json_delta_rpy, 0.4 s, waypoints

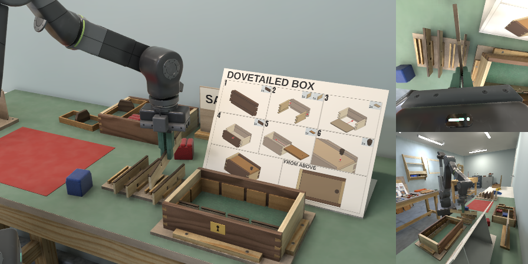R 542 119 954, 0 0 -100, 84 -54 0, 5. Base. Camera 284 -919 1504, 28 86 -42, 95 -32 -2

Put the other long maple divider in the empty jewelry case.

{"arm": {"position": {"x": 59.3, "y": -90.2, "z": 12.0}, "rotation": {"roll": 0.1, "pitch": 0.1, "yaw": 34.5}, "grip": 0.00}, "base": {"forward": 0.0, "left": -0.1, "turn_left": 0.0}}
